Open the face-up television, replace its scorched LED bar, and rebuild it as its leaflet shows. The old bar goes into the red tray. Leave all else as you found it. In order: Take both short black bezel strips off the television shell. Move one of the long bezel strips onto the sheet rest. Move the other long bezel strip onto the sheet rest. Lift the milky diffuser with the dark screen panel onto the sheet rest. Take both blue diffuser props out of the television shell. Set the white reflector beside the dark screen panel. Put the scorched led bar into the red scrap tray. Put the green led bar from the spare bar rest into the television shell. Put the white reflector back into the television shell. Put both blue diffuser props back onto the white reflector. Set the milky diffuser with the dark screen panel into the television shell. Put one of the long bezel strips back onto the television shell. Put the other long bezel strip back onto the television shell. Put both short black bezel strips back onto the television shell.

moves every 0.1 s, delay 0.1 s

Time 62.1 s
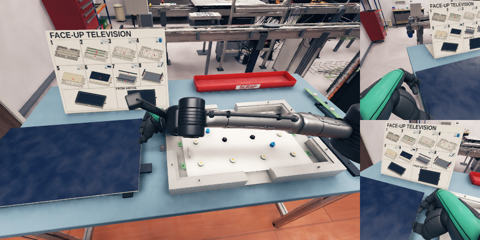C547 R474593323446584492489502599011t515529625i516565625m506544574r490540566l479539560e587558294 L352593306553585506514498401075t515503625i519402626m504423622r490460566l479461560e372536212 E494540

Lm502481500
hold
hold
hold
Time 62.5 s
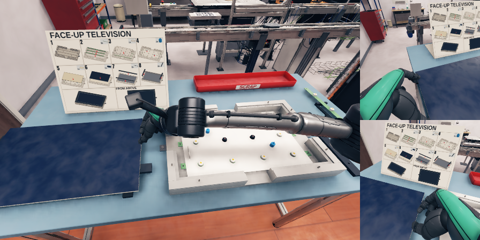C547 R474593323446584492489502599011t515529625i516565625m506544574r490540566l479539560e587558294 L352593306553585506514498401096t515512623i523394624m506394625r490460566l479461560e372536212 E494540

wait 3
Rt500499500i499501500
Rt500493501i500510502m500501507
Rt500479502i501521502m499507527
Rt500467500i504531501m498533546
Rt500466497i508531497m498553542
Rm501550524
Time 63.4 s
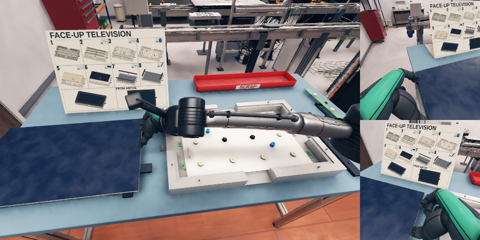C547 R474593323446584492489502599056t515504626i518591628m505559612r490540566l479539560e587558294 L352593306553585506514498401096t515512623i523394624m506394625r490460566l479461560e372536212 E494540

Rm501532505
Rm502517500
hold
hold
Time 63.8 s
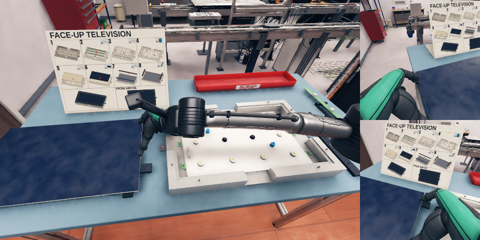C547 R474593323446584492489502599096t515488623i523601626m506604625r490540566l479539560e587558294 L352593306553585506514498401096t515512623i523394624m506394625r490460566l479461560e372536212 E494540

Rm500501500
hold
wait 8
R509500500501499499500t500507502i501501500m500498500 L515501503500501501500t500493502i500502501m500503501
R519500500501498497500t500513502i501496500m500493500 L532501506501503503500t500488501i500507501m500508500
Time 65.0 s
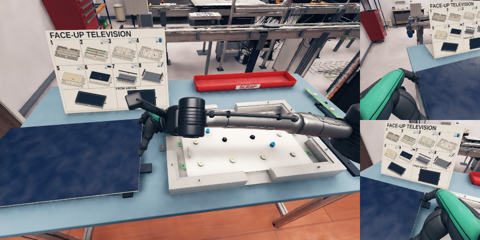C547 R475593323447584492489502599096t515489623i523601626m506606625r490540566l479539560e589557293 L353593307553585505514498401096t515511623i523394624m506394625r490460566l479461560e372536211 E494540

R528500501502497496500t500516501i500491499m500488500 L547500508501504505500t500484501i500512501m500513500e501500486
R532501501502496495500t500512500i500491499m500488500 L554500509501504505500t500488500i501512500m500512500
R534501501502495495500t500509499i500491499m500488500 L557500511501505505500t500489500i501511500m500512500
R533501502502494495500t500511500i500489500m500488500 L557501510501505505500t500487500i500512500m500512500
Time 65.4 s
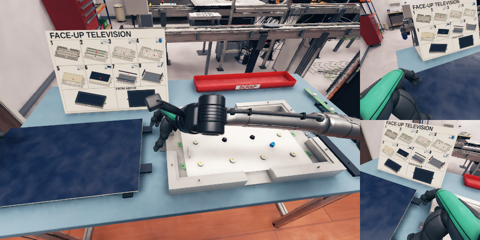C547 R487593323453588492484500599072t515505624i524591625m506592625r490540566l479539560e599554288 L374593311547588503508500400071t515495624i524409625m506409625r490460566l479461560e372535206 E494540

R533501502502495495500t500514500i500487500m500488500 L557501511501505505500t500487500i500513500m500512500
R533500501502495495500t500514500i500487500m500488500e525484481 L557501511501505505500t500489500i500512500m500512500
R534500501502495495500t500510500i500488500m500488500 L557501511501505505500t500490500i500512500m500512500
R534501501502495495500t500509500i500489500m500488500 L557501511501505506500t500491500i500512500m500512500
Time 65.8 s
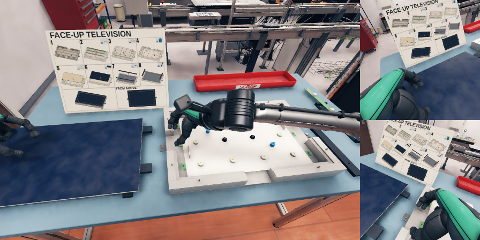C547 R502592324460591492476499597041t515520624i524575625m506578625r490540566l479539560e609548279 L398593316540591501500501400042t515481624i524424625m506424625r490460566l479461560e372535209 E494540

R534501502502495495500t500498500i500500501m500499500 L556500511501505506500t500501500i500501500m501500500
R533501502502495495500t500499500i500501500m500500499r500500499l500500499 L556500511501505505500t501500500i500501500m501500500r500500499l500500499
R533501502502495495500t500502500i500497500m500496500r500500499l500499500 L556501511501505505500t500498500i500502500m500503500r501500500l501500500
R533501501502495494500t500502500i500497500m500497500l500500499 L557501511501504505500t500499500i500503500m500503500r500500499
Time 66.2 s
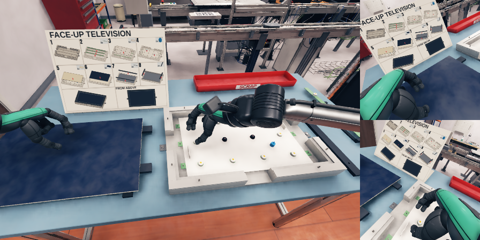C547 R516592324467594492469497595036t515521624i524572626m506573625r490540566l479539559e617544269 L422593320533594499492502400035t515478624i524428625m507428625r490460566l478461559e371537219 E494540

R533500501502495495500i500497500 L557500511502504506500t500499500l501500500
R534500502502495495500t500502500i500498500m500498500r500500501l500500501 L557501511502505506500t500499500i500501500m500501500r500500501e506507546
R534501502502495495500m500499500r500501500l500500501 L557501511502505505500t500498500r500499500
R534501501502495495500r500500499l500500499 L557500512501505505500i500502500m500502500r500500501
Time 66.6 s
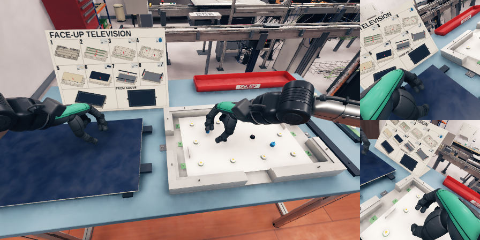C547 R530592325475597493462497593030t515524624i524568626m506569625r490540566l479539560e623541258 L445593325526597499485503401030t515476624i524431625m507431625r490460566l479461559e373541238 E494540

R533502501502495495500m500499500r499500500l501500500 L557501511501505505500r500500499
R533501502502496495500t500501500r500500501l501500500 L556500512502505505500t500499500
R533501502502496495500r500500501l500500501 L557500511502505505500t500499500r500500501e530504553
R533501501502495495500m500499500 L557501511501505505500r500500501e535502552
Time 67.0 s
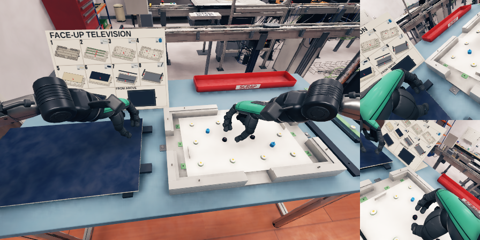C547 R543592325481598494457497590028t515525625i524568626m506569625r490540566l479539559e625538251 L466593329519598498478503402028t515475625i524432625m507432625r490460565l479461559e380544254 E494540

R534501501502495495500 L557501510501505505500e540502549
R534501501502495495500 L557501510502505505500e544501545
R533500501502495495500 L557500511502505505500e548499541
R533501501502495494500 L557500511502505505500e551498537
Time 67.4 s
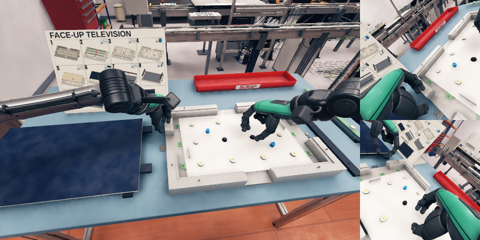C547 R559592326490599496449498586027t515526625i524568626m506568625r490540566l479539560e627535240 L493593335511599499470502405028t515475625i524432625m507432625r490460566l479461559e401545279 E494540

R534501501502495494500 L557501510501505505500e553497532
R534502501502495495500 L557503510501505505500e556497527
R532506501502495495500 L556506510501505505500e556498521
R529513501502496496500 L550512509502504505500e552501515
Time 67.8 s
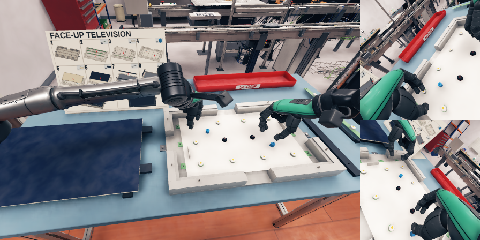C547 R572593326497600499444499583027t515526625i524568626m506568625r490540566l479539560e628534235 L513594339504600499464500407027t515475625i524432625m507432625r490460566l479461559e418544289 E494540

R519524500501497497500 L532523506e534508507
R508531500 L513531503501501501500e515512501
R501528500 L501529501
R498519500 L498520501
